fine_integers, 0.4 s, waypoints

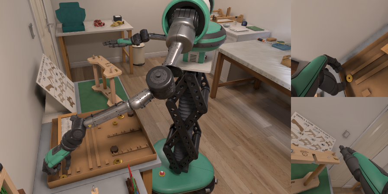R 476 -78 262, 47 9 -88, 86 18 47, 29, tips 56 104 74, 27 143 97, 5 153 102, -18 145 98, -39 121 88. L 379 693 77, 0 0 -100, -81 -59 0, 33, tips 15 -23 124, 23 -71 126, 6 -71 125, -10 -40 67, -21 -39 60. Base. Camera -105 1084 750, 26 -80 -54, -95 -31 0
47615,-7798,26180,17576,21477,5344,2925,5560,10387,7430,2705,14326,9730,473,15299,10244,-1791,14455,9762,-3934,12089,8792,37935,69262,7708,-28000,14189,-21,3268,1512,-2330,12415,2350,-7091,12579,607,-7106,12533,-990,-4010,6656,-2090,-3892,5963,0,0,0

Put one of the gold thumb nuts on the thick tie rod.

47624,-7816,26173,17577,21478,5344,2924,5601,10409,7444,2710,14331,9724,473,15300,10243,-1768,14444,9746,-4031,12282,8515,38282,69789,1873,-28481,12746,-85,3234,1511,-2328,12423,2421,-7148,12531,632,-7257,12583,-1072,-4017,6609,-2049,-3896,5963,1,-3,-2
